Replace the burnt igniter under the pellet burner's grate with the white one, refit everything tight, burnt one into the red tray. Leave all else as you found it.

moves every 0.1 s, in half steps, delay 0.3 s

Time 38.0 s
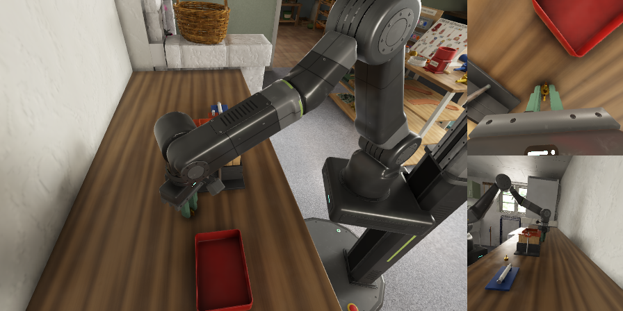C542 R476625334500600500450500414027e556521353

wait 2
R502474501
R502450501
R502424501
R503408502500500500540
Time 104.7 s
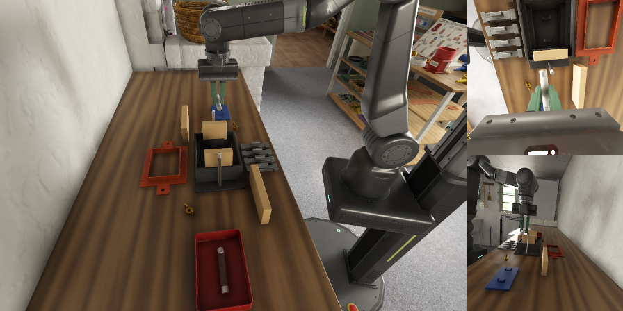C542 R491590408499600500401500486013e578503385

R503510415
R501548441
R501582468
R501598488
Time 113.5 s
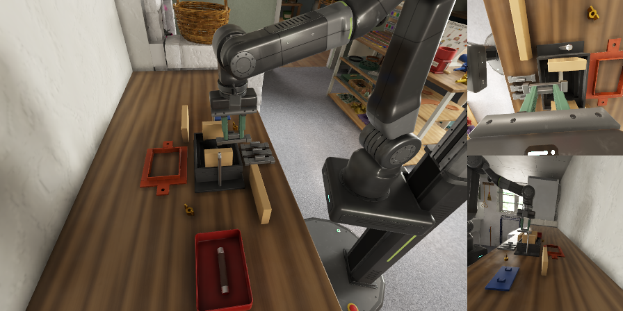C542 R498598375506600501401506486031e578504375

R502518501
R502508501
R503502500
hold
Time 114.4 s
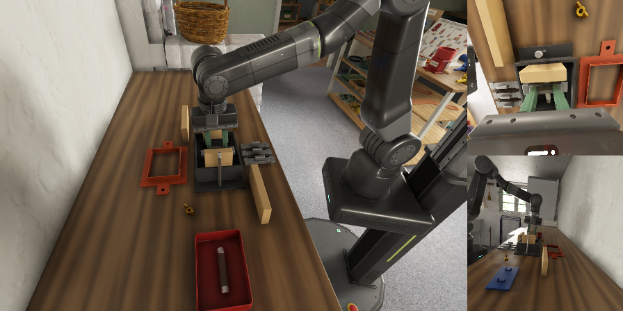C542 R492607374506600502401507486031e572507373

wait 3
R502506497
R505514494
R503516492
R502512494
R499506494
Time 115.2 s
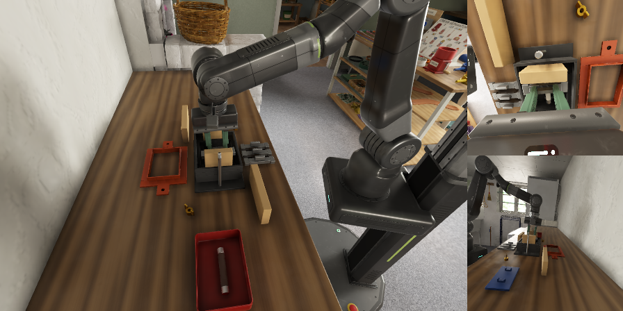C542 R493608373506600502401507486031e571507373

R496500495
R499500494499500504500
R504504495497500510500
R505506496497500510500
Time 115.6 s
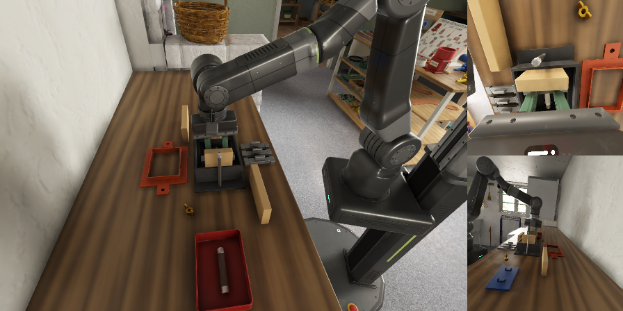C542 R492611372506600502401507486031e570508372

R506508499
R504508501500500503500
R503504500
hold
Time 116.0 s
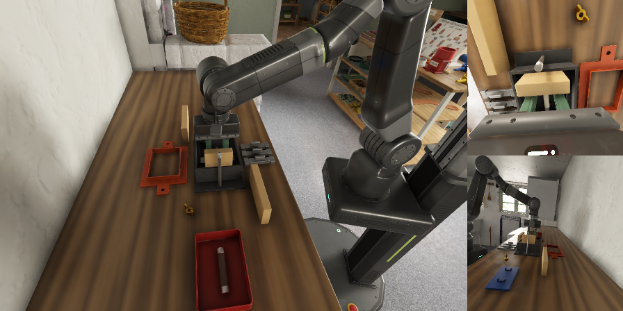C542 R492612371501600500401501486031e572507372

hold
R502500501500500500513
hold
hold
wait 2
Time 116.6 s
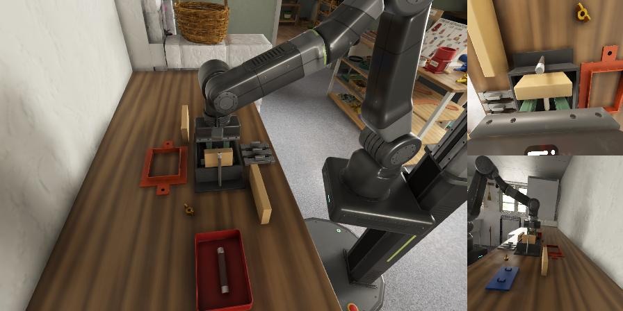C542 R492613371500600500401500486031e572507372

hold
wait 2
R504476501
R506456505
R523456519
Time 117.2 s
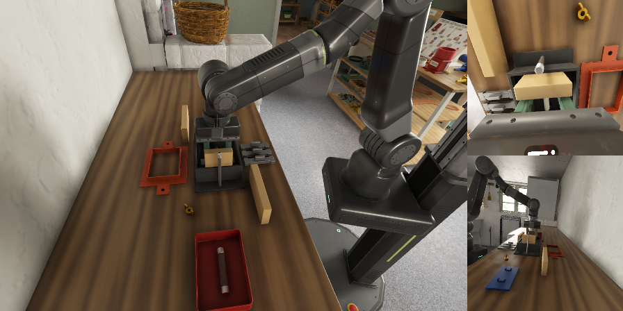C542 R492614371500600500401500486044e572507372

R543466539
R560482557
R570498566
R575506570
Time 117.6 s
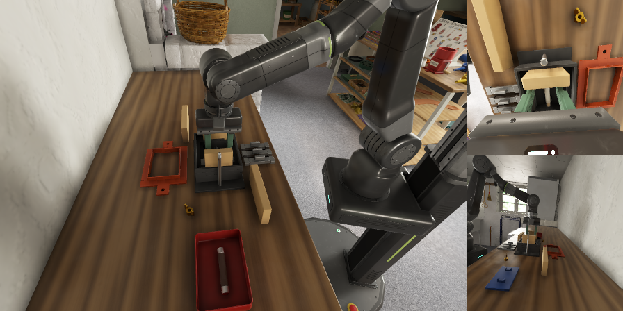C542 R496606374500600500401500486044e579503375

R575510567
R570520564
R563528556500502497500
R542534538
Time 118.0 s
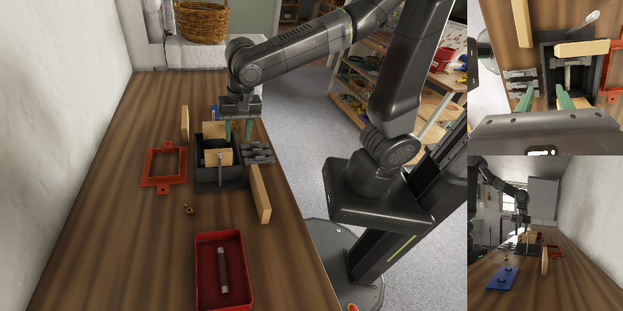C542 R510606388499600500401499486044e591499381

R520534520500500500500
R508528506
R504520501
hold
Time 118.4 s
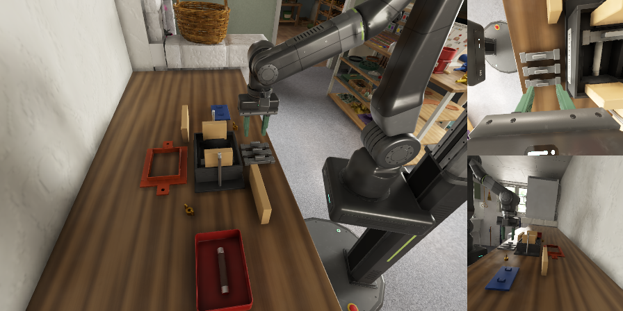C542 R521612399500600499401500487044e594498383

R500502500
hold
hold
hold
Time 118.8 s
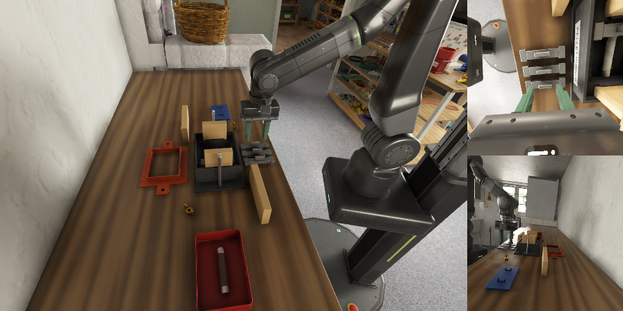C542 R522616399500600500401500487044e592499383

hold
hold
R501500498
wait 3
R500512500
R500524500502498501500
R502524501
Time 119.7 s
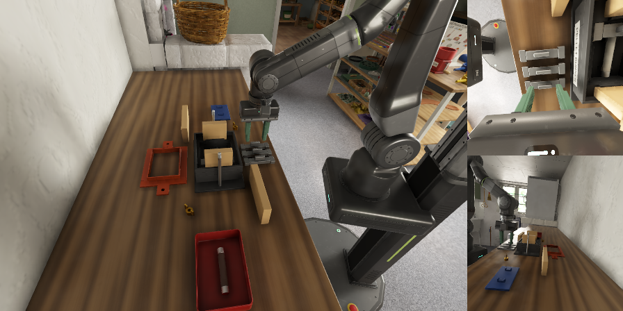C542 R522616399500600500401500487044e592499383

R502518501500500500500
R502510501
R501504498
hold
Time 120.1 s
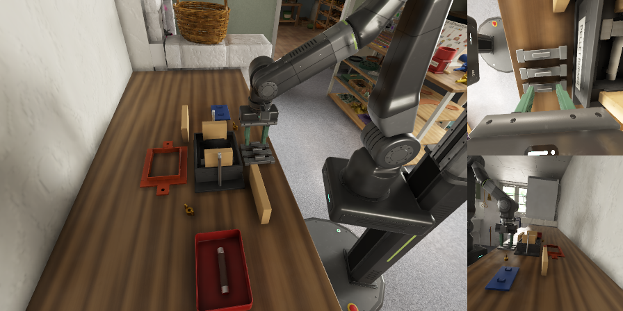C542 R522621399500600500401500486044e588500383

R503498500500500500460
R502498501500500500460
R500500500500500500460
R500500500500500500460
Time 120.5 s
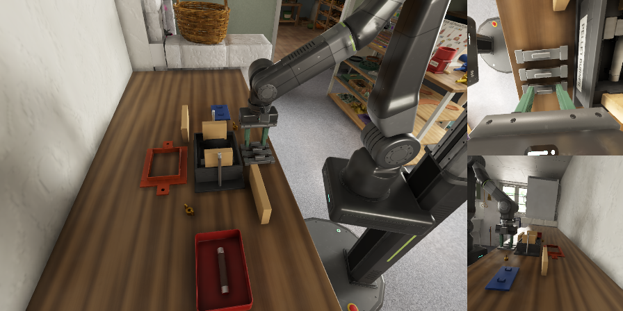C542 R522622399500600500401500486044e588500383

R500500500500500500490
R500500500500500500490
R502500501500500500490
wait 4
R501476498
